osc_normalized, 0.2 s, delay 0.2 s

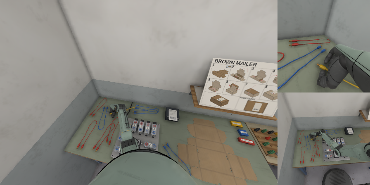R 632 355 -1, -16 30 -94, 88 48 0, 17, tips 22 30 129, 23 80 131, 8 53 89, -13 48 79. Base. Head 7 46. Camera 110 9 893, 69 8 -72, 11 -99 0

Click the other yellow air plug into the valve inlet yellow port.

[-0.001, 0.006, 0.093, 0.000, 0.000, 0.000, 0.73, 0.000, 0.006, 0.000, 0.000, 0.000, 0.000, 0.000, 0.000, 0.000, 0.000, 0.000, 0.000, 0.000, 0.000, 0.000, 0.000, 0.000]
